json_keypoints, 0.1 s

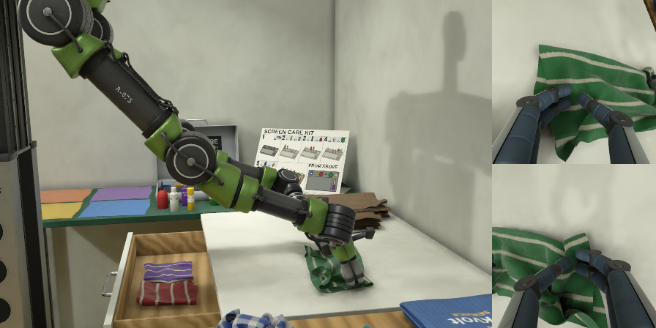R 720 -121 822, 39 28 -88, 3 -96 -29, 6, tips 0 -13 145, 12 11 147, -12 8 145. L 716 86 826, 49 -34 -80, -24 -94 25, 8, tips 0 13 146, 12 -12 146, -12 -12 146. Base. Camera 291 -1324 1326, 14 98 -17, 99 -14 -2
{"right": {"points": [674.0, -153.8, 927.6, 719.9, -108.3, 825.6, 720.6, -133.2, 818.2], "thumb": [0.0, -13.2, 145.3], "index": [11.5, 11.4, 146.6], "middle": [-11.5, 8.5, 145.0]}, "left": {"points": [656.8, 127.0, 922.0, 712.8, 73.1, 829.6, 719.5, 99.1, 822.7], "thumb": [0.0, 13.0, 145.8], "index": [11.5, -12.0, 146.4], "middle": [-11.5, -11.8, 146.5]}, "base": [0.0, 0.0, 0.000]}

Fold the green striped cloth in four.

{"right": {"points": [670.9, -163.9, 923.7, 716.8, -116.9, 822.2, 717.6, -145.1, 813.7], "thumb": [0.0, -13.3, 145.4], "index": [11.5, 11.7, 146.7], "middle": [-11.5, 15.9, 147.9]}, "left": {"points": [651.9, 126.6, 920.8, 707.7, 72.6, 828.3, 714.6, 98.9, 821.3], "thumb": [0.0, 13.2, 145.9], "index": [11.5, -11.2, 145.6], "middle": [-11.5, -12.1, 146.6]}}
